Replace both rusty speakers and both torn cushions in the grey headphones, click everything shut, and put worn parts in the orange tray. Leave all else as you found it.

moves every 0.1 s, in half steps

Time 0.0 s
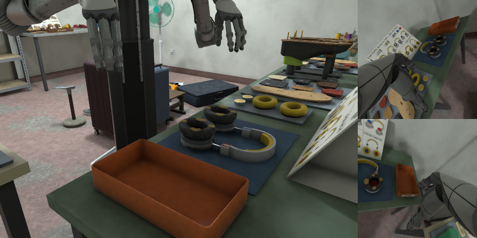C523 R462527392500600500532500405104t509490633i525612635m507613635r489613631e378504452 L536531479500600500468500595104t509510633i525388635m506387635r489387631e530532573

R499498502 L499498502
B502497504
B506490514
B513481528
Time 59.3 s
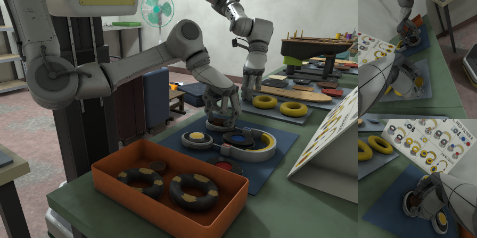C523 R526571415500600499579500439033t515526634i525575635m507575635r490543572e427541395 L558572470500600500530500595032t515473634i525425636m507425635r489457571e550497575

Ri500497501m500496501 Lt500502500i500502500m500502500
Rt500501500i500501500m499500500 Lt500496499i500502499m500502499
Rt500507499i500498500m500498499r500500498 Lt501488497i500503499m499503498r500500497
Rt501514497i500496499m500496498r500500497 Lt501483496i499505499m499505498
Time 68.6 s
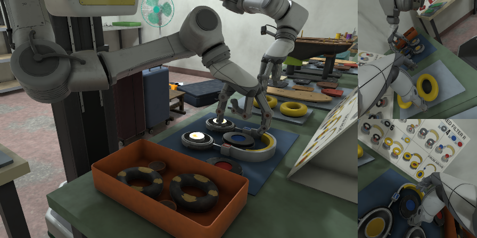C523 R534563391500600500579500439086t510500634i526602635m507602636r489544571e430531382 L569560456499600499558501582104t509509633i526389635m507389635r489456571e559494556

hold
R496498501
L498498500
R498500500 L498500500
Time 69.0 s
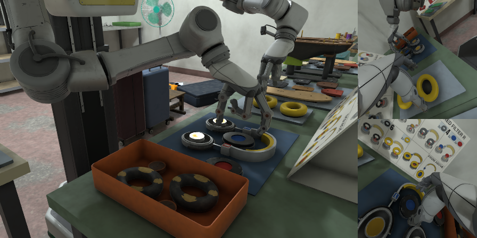C523 R534563392500600501579500439086t510500634i526602635m507602636r489544571e430531382 L569560456499600499558501582104t509509633i526389635m507389635r489456571e559494556

R496514501 L498514500502500500500
R494530501498502500500 L496528501
R496540501 L497538503501498498500
R496542501i500498500m500499500 L497542503t501496500i500501500m500502500
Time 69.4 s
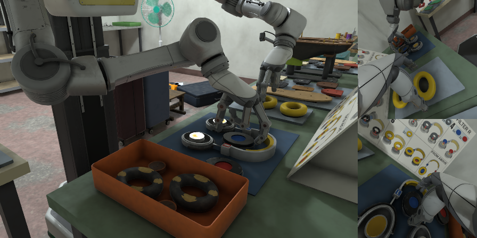C523 R534570392500600500579500438086t510500634i526602635m507602636r489544571e429533384 L569567456500600501557500582104t509509633i526389635m507389635r489456571e558496555

R496532501t501503500i500494500m500495500 L494538501t501493501i500504500m500505500
R496520499t501507500i500491500m500492500 L496528501t501491500i500507500m500508500
R498510499t502509500i500495500m500495500 L498514500t502490500i500509500m500510500
Rt501503500i500495500m500495500 Lt502489500i500510500m500511500
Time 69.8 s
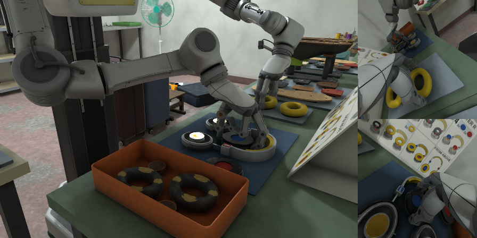C523 R533574392500600500579500438074t511505634i526595635m507596635r489544571e427534386 L569572456500600501557499582084t511498634i526398636m507398635r489456571e557500554

Ri499498500m500498500 Lt501495500i500510500m500505500
Rt500509500i499494500m500495499r500500498 Lt500492501i500501500m500502500r500500499
Rt500517500i499491500m499491499r500500497 Lt501484501i499503501m500504500r500500497
R496500501t500519500i499490500r500500497 Lt501477500i499505501m500507500
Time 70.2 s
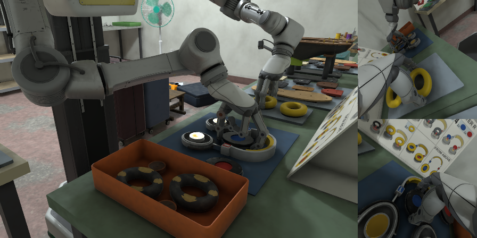C523 R533574392500600499579500438072t511506634i526594635m507594635r489544569e427534386 L569572456500600501557499582081t511495634i526399636m507399635r489456569e557500554

Rt501520499i499488500m500490499r500500497 Lt501480500i499508501m500509500r500500497
Rt500519499m500490499r500500497 Lt500482499i499511501m500511499r500500497
Rt500519499r500500497 Lt500483499m500512499r500500497
Rt500519499r500500497 Lt500483499i500511500m500512499r500500497
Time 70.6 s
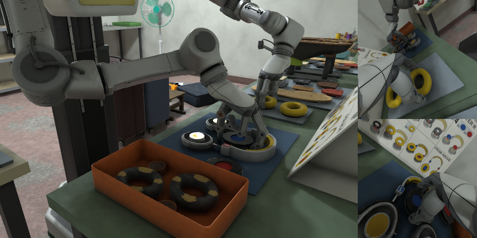C523 R533574392500600499579500438072t511506634i526594635m507594635r489544565e427534386 L569572456500600501557499582075t512492634i525401636m507401635r489456566e557500554

R498498500t500519499r500501497 L498496499t500483499r500499497
R498488500t500519499r500501497 L498484499t499483499i500508500r500499497
R498474500t500519499r500501497 L498468499t499483499m500508500r500499497
R495456505t500519499r500501498e511488487 L498452500500496500500t500481498i500509500m499511499
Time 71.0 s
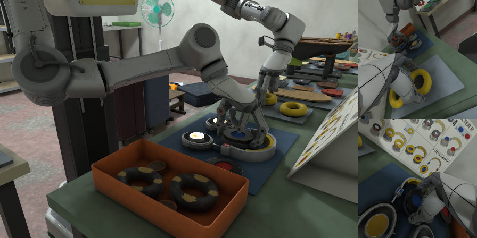C523 R533571392500600500579500438072t511506634i526594635m507594635r489545562e428534385 L569568456500600500557499582072t512491634i525403636m507403635r489455562e557498555

R494448516t500519499 L496446501500488500500t499481498r500499498e510470514
R484460545t500520499r500502499 L496460501500472500500t499481498i500510500m499512499
R476480573t500520499 L498482500500456500500t499483498i500509500m499511499r500499499
R473496585t500520499 L497492503500448500500t498487499i500506500m500507499
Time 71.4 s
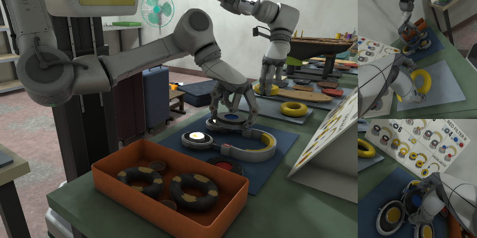C523 R530564403500600500579499438072t511506634i526593635m507593635r489547560e429535387 L569561456500600501535499594069t512489634i525405635m507404635r489454560e557494560

R474500580502498501500t499520499 L498492500500446500500t498491499i500503500m500505499
R477500561t499520499 L496492499498446500500t497495500i501502500m500503500
R485498541t499520499e506506515 L496494499498446499500t497497500i501501500m499502500r500500501
R492500520500500500500t499520499e505500505 L498494499500446498500t497498500i501500500r500501502
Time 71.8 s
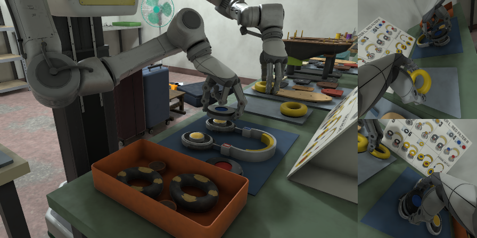C523 R526565415500600500579500439072t511506634i526593635m507593635r489547560e429538393 L569560456499600501495499600070t512491634i526405635m507404635r489454561e553499567

Rt499520499 L498494499500446498500t498498500m500502500r500501503
R498500500t499520499 L498492499500446498500t497494499i500501500m500504500r500501503
Rt499520499 L496494499500446498500t498489499i499504500m500506499r500500501
Rt499520499 L496494501500446498500t498485499i499506501m500508500r500499499
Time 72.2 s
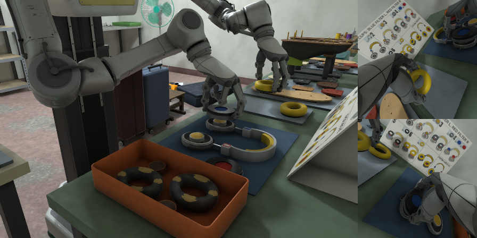C523 R526565415500600501579500439072t511506634i526593635m507593635r489547560e429538393 L569559456499600500456500590071t512491634i526405635m507404635r489455563e546510567

Rt499520499m501491499 L498494500501448498500t498487499i499505500r500499498
Rt499520499 L498494500502448500500t497490500i500503500m500505500r500499498
Rt499520499 L498494499502450500500t497492500m500504500r500499498
Rt499520499 L496496499501462498500t496494499i500501500m500503499r500500499
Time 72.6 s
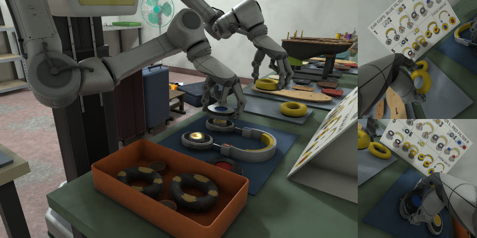C523 R526565415500600501579500439072t511506634i526593635m507593635r489547560e429538393 L569557456499600499427500568070t512491634i526405635m507404636r489453561e540520562

Rt498520499 L496496501501474498500t497496499m500502499r500501501
Rt498520499 L498498500502486500500t497496499i500501500r500501502
Rt498520499 Lt497497500r500501503
Rt498520499 Lt498497500i499500500m501502500r500501503
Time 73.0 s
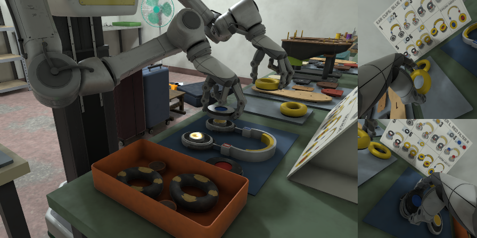C523 R526565415500600501579500439072t511506634i526593635m507593635r489547560e429538393 L569557456499600500421500561072t512492633i526404635m507404635r489455563e539523559

Rt498520499 Lt498497500m501501500r500501503
R496500499t498520499 Lt498494500i500501500m500503500
R496510499t498520499 Lt498491500i500503500m500505500r500500499
R496520499498500500500t498520499 Lt498489500i500504500m500506500r500499497
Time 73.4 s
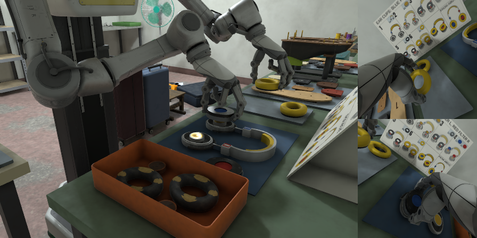C523 R526566415500600500579500439072t511506634i526593635m507593635r489547560e429539393 L569557456500600500421500561072t512491634i526404635m507403635r489455565e539523559

R498520499t498520499 Lt498489500
R498514499t498520499 Lt498489500i499505501m500507500r500499497
R498510499t498520499 Lt498490500
R498508500t498520499 Lt498490499
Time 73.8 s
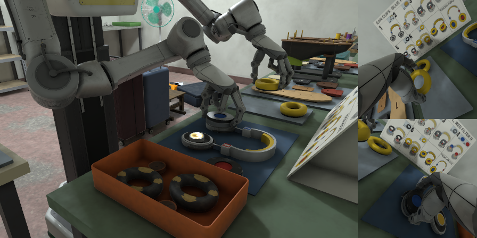C523 R526570415499600500579500439072t511506634i526593635m507593635r489547560e428539394 L569557456500600500421500561070t512491634i526405636m507404635r489454561e539523559

Rt498520499 Lt498486499i500506500m500508499
Rt498520499 Lt498481498i500508500m500510499
Rt498520499 Lt498482499r500499499
Rt498520499 Lt498485499i499506500m500508499
Rt499515500i499492500m500493500 Lt497491500i499503500m500505500
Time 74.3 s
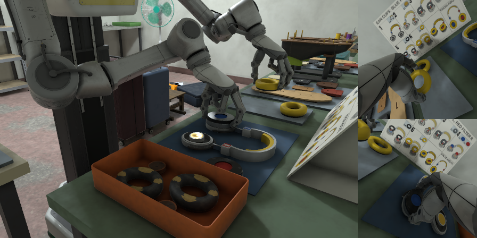C523 R526570415500600500579500439072t511506634i526593635m507593635r489547560e428540394 L569557456500600500421500561068t512489634i526406636m507405635r489453560e539523559

Rt499505500i500497500m500498500 Lt497494500i499502500m500503500
R498496499t500499500i500501500m500501500 Lt497496500i500501500r500501501
Lt497496500r500501503
Ri500501500m500501500 Lt497492499i500503500m500505500
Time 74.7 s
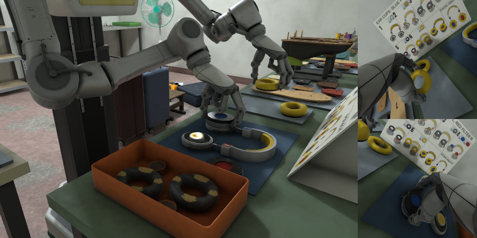C523 R526570415500600500579500439075t511503634i526595635m507595635r489547560e428540394 L569557456500600500421500561070t512491634i526405636m507405636r489454562e539523559

R498496500t500499500i500501500m500501500 Lt497486499i500505500m500507499r500500501
R498494500t500498500i500503500m500503500 Lt498481498i499507500m500509499r500500499
R498488500t499495500i500506500m500506500r500499503 Lt497483498r500500498
R496480501t500501500i499498500m499498500r500496511 Lt497486499i499505500m500507499
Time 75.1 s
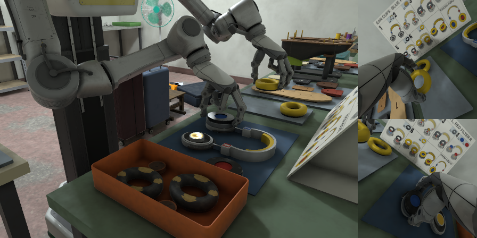C523 R526568415500600500579500439083t510500634i526599635m507599635r489546562e428539394 L569557456500600500421500561068t512489634i526406636m507405635r489454561e539523559

R496474501501498498500t501506500i499492500m499492500 Lt496491499i500503500m500505499r500499499
R496474501t502511500i500488500m500488500 Lt496494500i500502500m500504500
R498484500500500500500t502511500i500489500m500489500r500500502 Lt497496500i500501500m500503500
R498492500t502511500i500495500m500495500 Lt497497500m500502500r500501502
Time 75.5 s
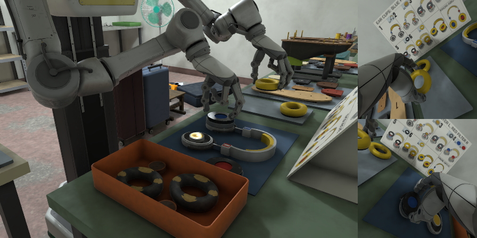C523 R526564415500600500579500439058t512512634i526586635m507586635r489543571e429539393 L569557456500600500421500561069t512490634i526405636m507405635r489453561e539523559

Rt502510500i500495500m500495500 Lt498497500i499500500r500502503
Rt500502500 Lt497492499i500502500m500504500
Rt500508499i500493499m500493499r500501498 Lt498487499i500505500m500507499
Rt500501500i500498500m500498500r500501500 Lt498482498i500508500m500510499r500499499
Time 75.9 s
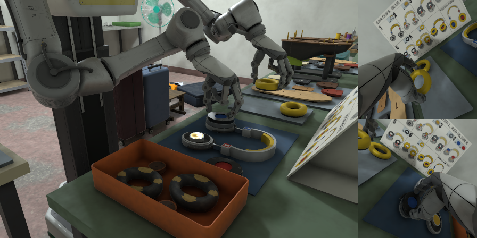C523 R526564415500600500579500439044t514520634i526580635m507581635r489544570e429539393 L569557456500600500421500561069t512490634i527405636m507404635r489455563e539523559

Rt500502500i500499500m500499500 Lt498484499i499507500m500509499r500499498
R498500500i500502500m500502500r500500501 Lt497488499i499505500m500507499
R498508500i500501500m500501500 Lt497492499i499503500m500505500r500499498
R498516500 Lt497494499i499502500m500503500
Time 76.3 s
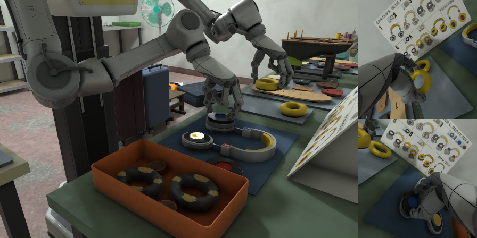C523 R526566415500600500579500439045t514520634i526581635m507581635r489544571e429539394 L569557456500600500421500561069t512490634i526406636m507405635r489454561e539523559

R498518499e497500497 Lt497496500i500501500r500500501
R498522499e495500495 Lt498497500m500502500r500501503
R498532499 Lt498497500i500501500r500502504
R496538501 Lt499497500i499500500r500501503
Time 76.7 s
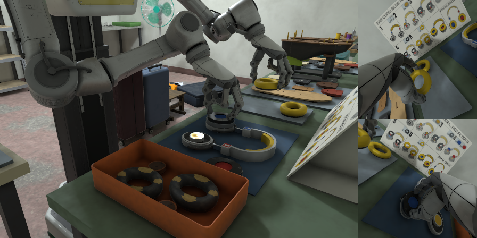C523 R526566415501600500579499439046t513518634i525580635m507580634r489544571e428539393 L568557456500600500421500561071t512491634i527405635m507404636r489455564e539523559

R496538501i500502501 Lt498494500i499501500m500503500r500501502
R496538501 Lt498492499i499502500m500504499
Rt500507500i500499501m500499501r500500499 Lt498488499i500504500m500506499r500499498
Rt501513499i500496500m500496500r500500497 Lt498487499i500505500m500507499r500499497
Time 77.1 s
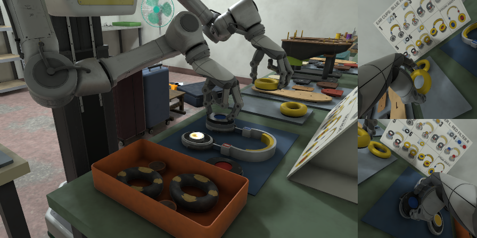C523 R526566415501600500580499439046t513518634i525579635m506579635r489544571e428539393 L568557456500600500421500561070t512491634i526405635m507404635r489455564e539523559

R497534503t501516498i500495499m500495499 Lt498490500i500504500m500505500
R497518505t501512499i500498500m500498500r500500499 Lt498493500i499503500m500504500r500499498
R497498505t500504500i500503501m500505501r500500502 L500498500t497495500i499502500m500503500
R499484502t499496501i501505501m500509502r500499503 Lt498496500i499501500r500501501
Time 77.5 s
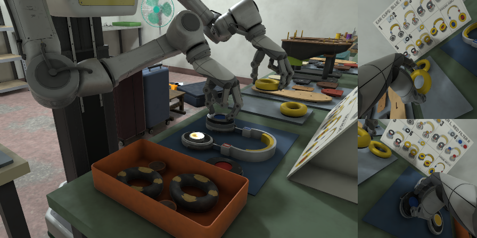C523 R526566415500600501579501439040t514524633i525581635m506580635r489544570e429539393 L569558456499600500421499561071t512491634i526405635m507404635r489454562e539524559

R495474497i501507501m500508501 Lt498496500i500501500r500501503
R492472475i501504500r500500501 Lt498494500r500501503
R489480445t500499500i500499500m500500499e485482462 L491496498t498491499i500503500m500505499r500500501
R489492418t500497500i500501500m500502500e472478451 L479498482t498488499i500505500m500506499r500500498
